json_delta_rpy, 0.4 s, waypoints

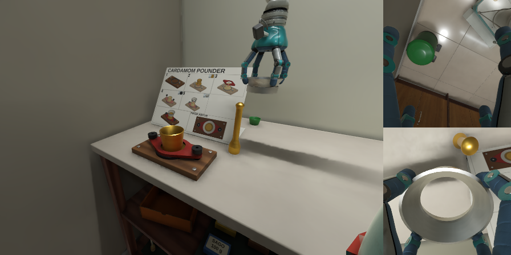R 349 -497 231, -1 0 -100, 79 -61 -1, 88, tips 0 -53 123, 48 0 123, 0 48 123, -50 0 123. L 352 319 320, 0 0 -100, 0 -100 0, 126, tips 0 73 123, 73 0 123, 0 -73 123, -73 0 123. Base. Head -40 23. Camera 147 -59 263, 71 -59 -39, -64 -77 0

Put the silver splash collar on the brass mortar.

{"right": {"position": {"x": 67.3, "y": 123.5, "z": 18.6}, "rotation": {"roll": 0.2, "pitch": 0.0, "yaw": 0.0}, "grip": 0.58, "thumb": {"thumb_x": 0.0, "thumb_y": 15.2, "thumb_z": -0.6}, "index": {"index_x": -19.9, "index_y": 0.0, "index_z": -2.8}, "middle": {"middle_x": 0.0, "middle_y": -21.2, "middle_z": -2.9}, "ring": {"ring_x": 19.5, "ring_y": 0.0, "ring_z": -1.8}}, "left": {"position": {"x": 0.2, "y": 0.1, "z": -0.1}}}
